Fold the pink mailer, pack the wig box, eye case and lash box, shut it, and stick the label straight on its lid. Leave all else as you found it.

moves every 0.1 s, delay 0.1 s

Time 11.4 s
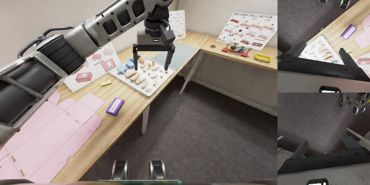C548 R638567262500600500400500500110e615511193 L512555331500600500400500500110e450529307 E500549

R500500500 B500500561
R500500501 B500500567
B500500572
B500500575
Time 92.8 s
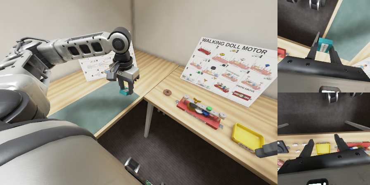C546 R593578260500600500415500552069e622534195 L485577328500600500415500553039e414534325 E532546

B490500490
B475501474
L500499499 B462501460
R499499497 B457501456
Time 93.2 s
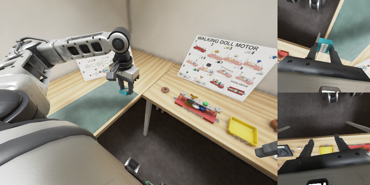C546 R593578260500600500415500552069e623534199 L485578327500600500415500552039e413534325 E532546

B462501462
B476501476
B491501492
R501501503 L500501502 B497500500
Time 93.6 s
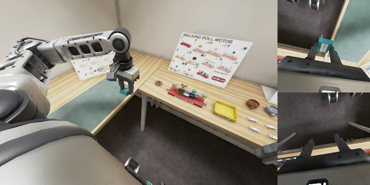C545 R593578260500600501415500552069e623534196 L485577328500600501415500553039e414534326 E532546

B494500502
B487500500
B480500500
B474500499
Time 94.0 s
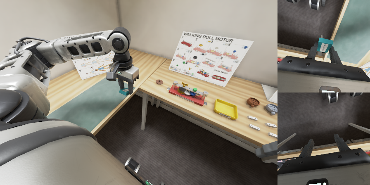C546 R593578260500600500415500552069e623534196 L485578328500600500415500552039e414534325 E532546

B469500499
B465500499
B461500500
B457500500
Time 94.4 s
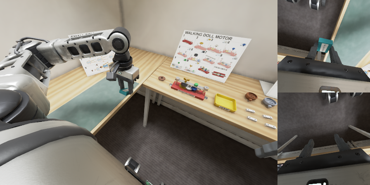C546 R593578260500600500415500552069e623534197 L485578328500600500415500552039e415534326 E532546

B453500499
B449500499
B445500499
B441500499
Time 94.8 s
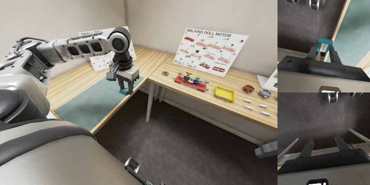C546 R593578260500600500415500552069e624534198 L485578328500600500415500552039e415534327 E532546

B438500499
B436500499
B434500499
B432500499
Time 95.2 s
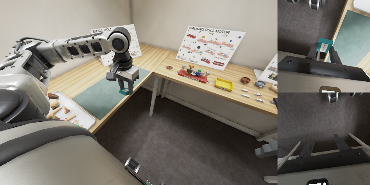C546 R593578260500600500415500552069e624534198 L485578328500600500415500552039e416534328 E532546

B430500499
B428500499
B427500499
B426500499
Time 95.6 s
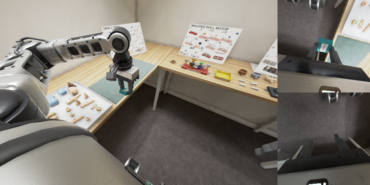C546 R593578260500600500415500552069e624534199 L485578328500600500415500552039e416534328 E532546

B426500499
B426500499
B427500499
B428500499
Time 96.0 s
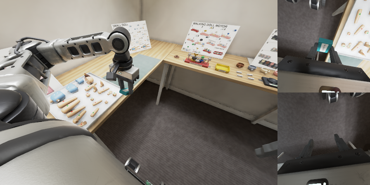C546 R593578260500600500415500552069e624534199 L485577328500600500415500552039e416534328 E532546

B429500499
B430500499
B432500499
B434500499
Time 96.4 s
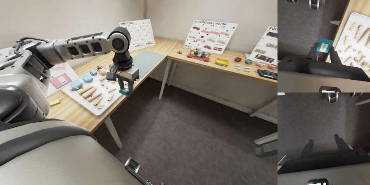C545 R593578260500600500415500552069e624534199 L485577328500600500415500552039e416534328 E532546

B436500499
B439500499
B443500500
B447500500
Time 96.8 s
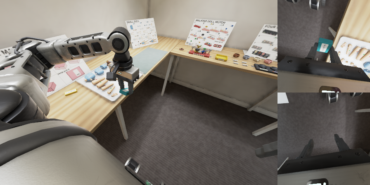C545 R593578260500600500415500552069e624534198 L485577328500600500415500552039e416534327 E532546

B450500499
B454500499
B458500499
B463500500
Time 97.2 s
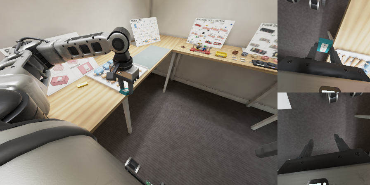C545 R593578260500600500415500552069e623534197 L485577328500600500415500552039e415534327 E532546

B467500500
B472500500
B477500499
B482500499
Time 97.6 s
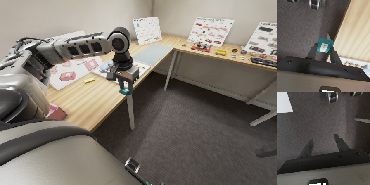C545 R593578260500600500415500552069e623534197 L485577328500600500415500552039e415534326 E532546

B487500500
B492500500
hold
B500500504
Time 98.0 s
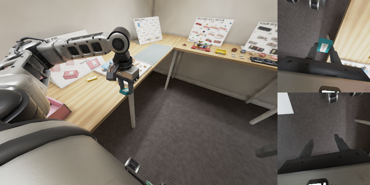C545 R593578260500600500415500552069e622534196 L485577328500600500415500552039e414534325 E532546

B502500510
L500500500 B503500516
B504500522
L500500500 B504500528
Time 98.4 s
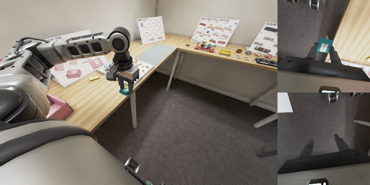C546 R593578260500600500415500552069e622534194 L485577328500600500415500552039e415534325 E532546

B505500534
L499500500 B506501540
R500500501 B508501546
B509500551
